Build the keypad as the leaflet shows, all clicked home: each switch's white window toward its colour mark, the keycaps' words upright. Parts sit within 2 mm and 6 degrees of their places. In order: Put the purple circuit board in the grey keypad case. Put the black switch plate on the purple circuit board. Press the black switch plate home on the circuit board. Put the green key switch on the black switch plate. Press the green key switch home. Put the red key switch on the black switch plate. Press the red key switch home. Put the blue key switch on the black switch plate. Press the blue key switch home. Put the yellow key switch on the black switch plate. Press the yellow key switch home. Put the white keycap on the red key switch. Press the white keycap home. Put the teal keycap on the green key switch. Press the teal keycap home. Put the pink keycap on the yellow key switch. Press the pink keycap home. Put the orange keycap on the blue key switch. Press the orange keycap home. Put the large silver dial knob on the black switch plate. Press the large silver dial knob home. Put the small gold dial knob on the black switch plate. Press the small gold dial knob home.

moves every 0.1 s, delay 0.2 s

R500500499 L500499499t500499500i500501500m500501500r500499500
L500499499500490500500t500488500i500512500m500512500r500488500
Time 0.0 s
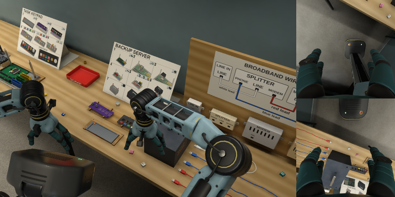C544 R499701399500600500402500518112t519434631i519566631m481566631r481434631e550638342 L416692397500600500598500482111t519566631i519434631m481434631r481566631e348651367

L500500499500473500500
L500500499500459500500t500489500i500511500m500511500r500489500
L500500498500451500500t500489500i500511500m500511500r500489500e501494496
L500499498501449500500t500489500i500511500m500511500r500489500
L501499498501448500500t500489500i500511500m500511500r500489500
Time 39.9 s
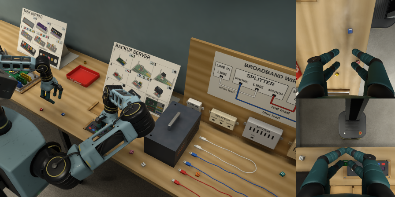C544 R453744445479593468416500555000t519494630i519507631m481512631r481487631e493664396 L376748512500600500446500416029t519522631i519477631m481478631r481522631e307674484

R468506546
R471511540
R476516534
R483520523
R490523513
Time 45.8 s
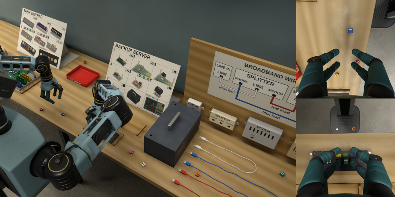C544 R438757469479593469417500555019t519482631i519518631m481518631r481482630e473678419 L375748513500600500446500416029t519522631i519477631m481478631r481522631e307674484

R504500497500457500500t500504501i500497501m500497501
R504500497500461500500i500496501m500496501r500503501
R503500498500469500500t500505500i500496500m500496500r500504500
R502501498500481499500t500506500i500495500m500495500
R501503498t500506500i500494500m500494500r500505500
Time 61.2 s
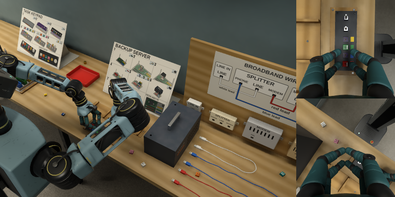C544 R471744452502593463400501496000t519493630i519506631m481505630r481492631e489666403 L433760476532593481446502416019t519517631i519482631m481482631r481517631e344682492

L501494500500493500500t500495500i500505500m500505500r500495500
L502496501500482500500i500505500m500505500r500494499
L502498502500469500500t500495500i500505500m500505500r500493499
L502499502500460500500t500495500i500505500m500505500r500494500
L501500502500459500500t500495500i500505500m500505500r500495500
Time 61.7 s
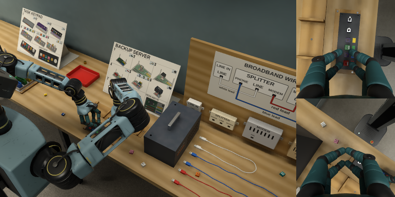C544 R471744452502593463400501496000t519493630i519506631m481505630r481492630e489666403 L433758477533593484452502412012t519514631i519486631m481486631r481516632e343681492

L501499502500465499500t500495500i500505500m500505500r500495500
L500501502500476499500t500495500i500505500m500505500r500494500e506495499
L500502501500487500500i500505500m500505500r500495500
L499504500t500492496i500513494m500513494r500487494
L499505499t500480488i500530481m500530481r500471481
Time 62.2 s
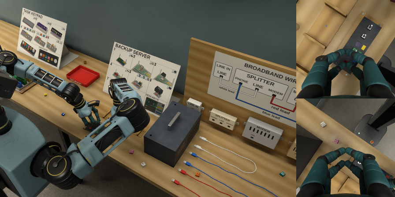C544 R471744452502593463400501496000t519493630i519506631m481505630r481492630e489666403 L434758479537593502502502400000t519506631i519492631m481493631r481508631e344678492

L500507499t500484491i500524486m500524486r500476486
L500508499500500500500t500491496i500514493m500514493r500487494
L500508499t500499500i500504498m500505498r500498499
L500509499i500503498
Lm500505497
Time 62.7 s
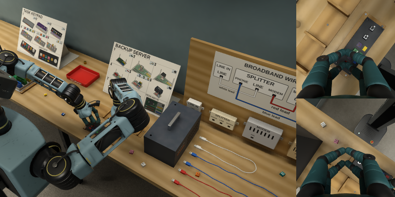C544 R471744452502593463400501496000t519493630i519506631m481505630r481492630e489666403 L434759479537593504505502400000t519505630i519494631m481494631r481504630e345677492

Lr500500501
Lt500498499r500501501
L499507501m500505498r500501501
L499505501m500505498
Rt500503499 L498500501r500502501
L498497500i500504498m500504498
L498494500t500499499
L498494499r500501500
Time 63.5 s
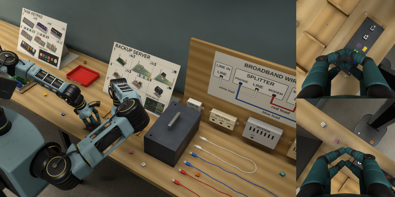C544 R471744452502593463400501496000t519493630i519507631m481505630r481492630e489666403 L434759478536593503505502400000t519506631i519493631m481492631r481504628e346678492

Rt500502499 Lm500502499
Lm500501499r500500499
L499499499
Lm500502499
hold
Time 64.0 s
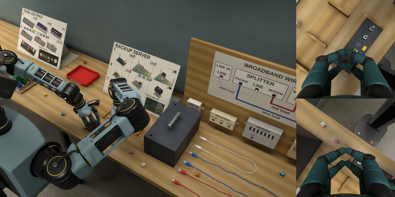C544 R471744452502593463400501496000t519494630i519507631m481505630r481492630e489666403 L434757479537593503505502400000t519506631i519493631m481493630r481507629e345677492

L499498499r500498500
L500494499
L499487500
L493480503500498500500t500502499i500499499m500498500r500502500
L485475507500495500500t500510500i500491500m500490501r500510501
L469480515500486500500t500515501i500486501m500485502r500515502
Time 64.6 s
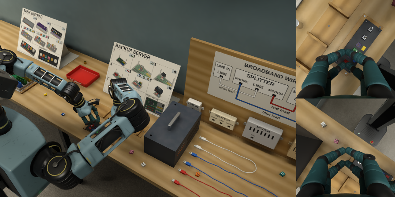C544 R471744452502593463400501496000t519494630i519507631m481505630r481492630e489666403 L434755479537593503505502400000t519506631i519493631m481493630r481507629e344676492

L454489523500475500500i500487501m500487501
L442498529500462500500r500508501
L437502532499453500500t500502500i500497500m500497500r500503500e451501493
L436505533499449500500
L438505532499450500500t500499500m500501500r500499500
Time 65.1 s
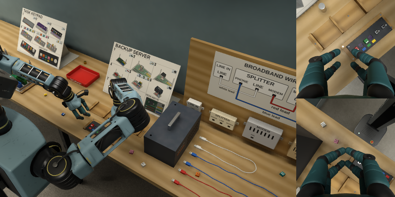C544 R471744452502593463400501496000t519494630i519507631m481505630r481492630e489666403 L418749487535593514535501406025t519521631i519480631m481479631r481521631e330673492

L444506529500456500500
L450508525500463500500
L459511521500473501500i500501500
L468514516500481501500t500499500m500501500r500499500
L480516510501489501500
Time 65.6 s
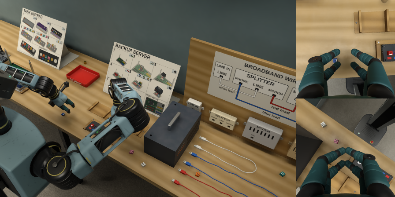C544 R471744452502593463400501496000t519494630i519507631m481505630r481492630e489666403 L395752500522593531583499444025t519520631i519479631m481479631r481520631e312676487

L489516505
L496511501
L499506499
hold
hold
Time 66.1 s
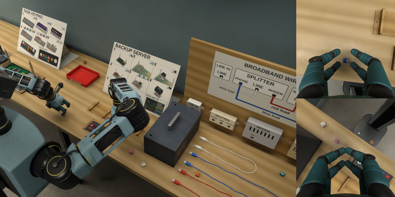C544 R471744452502593463400501496000t519494630i519507631m481505630r481492630e489666403 L388757503517593534590500456023t519519631i519480631m481480631r481520631e307679485

Rr500503498
Ri500497498
hold
Rr500503499
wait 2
R506493495 L501503501500501500500
R513485491r500504499 L502506503e507497503
R520477486 L502510502e508499504
R523474484 L501511501
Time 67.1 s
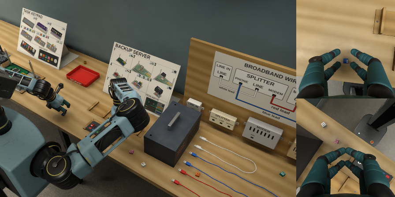C544 R472743452502593463400501496000t519494630i519507630m481505630r481491630e489666403 L388759504517593534589500455023t519519631i519480631m481480631r481520631e307679485

R524473484 L500510499
R521476485 L500508499
R514483490 L500505499
R507491494
hold
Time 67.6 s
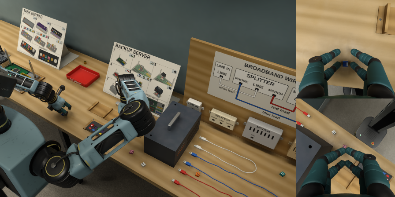C544 R481733446502593464400501496000t519494630i519507630m481505630r481492631e493660395 L388763504517593533589500455023t519519631i519480631m481480631r481520631e309680486

Lt500495500i500505500m500506500r500495500
hold
Lt500495500i500505500m500506500
Lt500494500i500505500m500506500r500495500
Lt500495500i500505500m500506500r500495500
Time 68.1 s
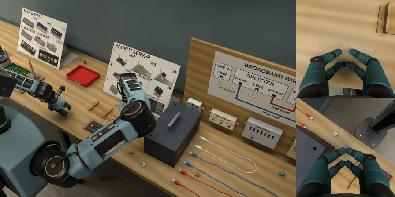C544 R482732446502593463400501496000t519494630i519507630m481505630r481492631e494659393 L388763504517593534589500455015t519515631i519484631m481485631r481516631e310680486

Lt500494500i500505500m500506500
Lt500494500i500505500m500501499r500501500
Lt499494500i500505500
Li500505500
Lt500499499i500501499m500503499r500497499
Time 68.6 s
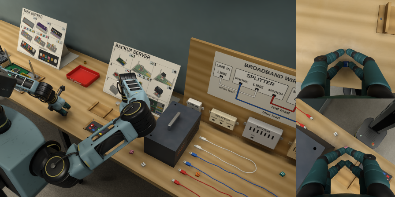C544 R482732446502593463400501496000t519494630i519507630m481505630r481492631e494659393 L388763504517593533589500455001t519507631i519490631m481488632r481515632e310680486

Lt500496497i500505497m500508497r500492497
L499498499t500497498m500507498r500493498
L500495499500501500500t500494497i500509496m500511496r500489496
L501484498500502500500t500498499i500504498m500506498r500494498
L504473496500505500500i500504499
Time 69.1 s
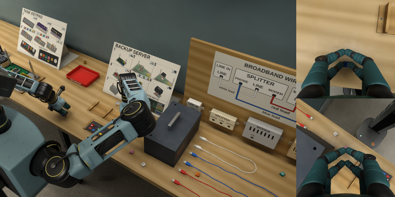C544 R482732446502593463400501496000t519494630i519507630m481505630r481492631e494660393 L388763504517593533589500455000t519505630i519492631m481489631r481514631e310680486

L516467489500515500500
L530468480500527500500
L543475473500539500500
L550484468500547500500e528488510
L551490467500552500500e533489510
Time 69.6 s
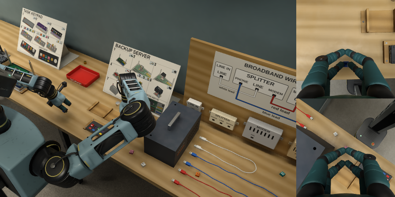C544 R482732446502593463400501496000t519494630i519507630m481505630r481492631e494659393 L394753500523593529579500438000t519505630i519492631m481489631r481514631e309677486

L550492468500554499500e536491509
L549493469499555499500i500503498
L549493469499555499500
L550494469499554499500
L551495469499551498500
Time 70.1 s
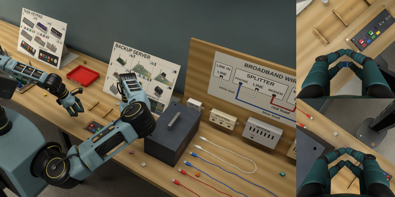C544 R482732446502593463400501496000t519494630i519507630m481505630r481492631e494660393 L415749487536593506517500401000t519505630i519492631m481489631r481514631e322673490

L547500470499543498500
L541506473499535498500
L529515480500525499500
L518520487500517499500
L508521494
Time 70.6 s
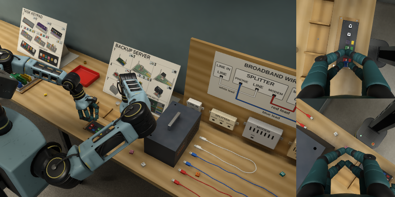C544 R482732446502593463400501496000t519494630i519507630m481505630r481492631e494660393 L433748476533593484459499409000t519505630i519492630m481489631r481514631e341675492

L503517497500504499500e510508499
L500511499
hold
Lt500498499
hold
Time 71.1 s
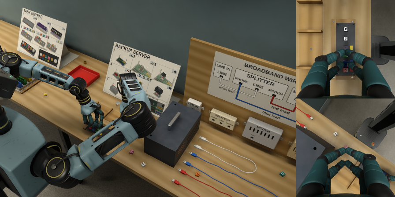C544 R482732446502593463400501496000t519494630i519507630m481505630r481492631e494660393 L438756473531593479445499416000t519505630i519492630m481489631r481514631e349680492

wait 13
L500502499
L500505500500500499500
L500507500
L499508500
R498499500 L499507500
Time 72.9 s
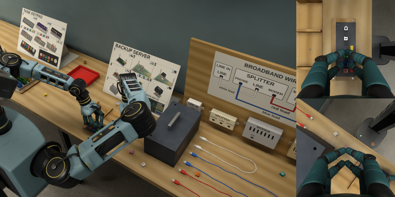C544 R482732446502593463400501496000t519494630i519507630m481505630r481492631e494660393 L438757473532592479445500416000t519505630i519492630m481489631r481514631e349680492

L499505499
L500504499
R499500499
Lt500499499
hold
